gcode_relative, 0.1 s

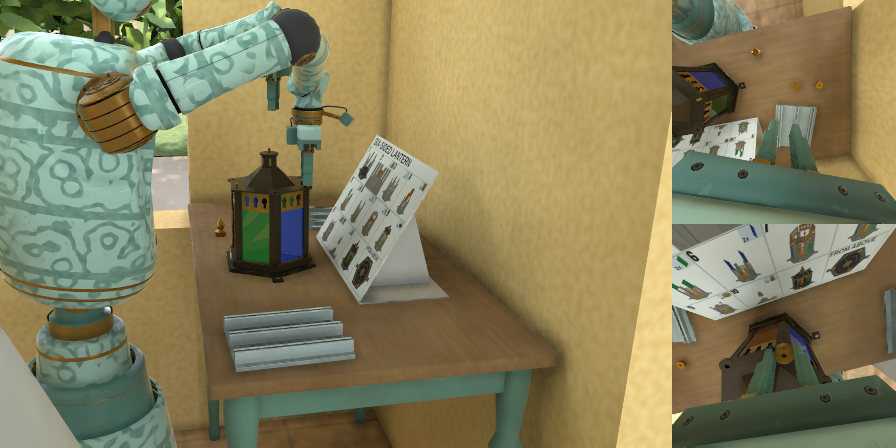R 487 -3 985, 0 0 -100, -26 -97 0, 25. L 515 319 1101, -1 0 -100, 56 83 0, 17. Base. Camera -42 -1389 1336, 38 88 -29, 92 -39 2

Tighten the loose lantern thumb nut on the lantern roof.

T1 G91 G1 X0.0 Y-0.5 Z0.0 A0.0 B0.0 C-0.5 S0.3
